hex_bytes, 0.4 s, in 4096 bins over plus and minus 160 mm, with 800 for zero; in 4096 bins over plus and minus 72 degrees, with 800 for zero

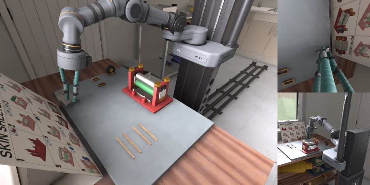R -273 411 510, -16 97 -18, -19 -21 -96, 23. Base. Camera 467, 2 60 80, 100 -3 0

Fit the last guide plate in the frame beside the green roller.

80E7E48B28007F47FEFFF800800800
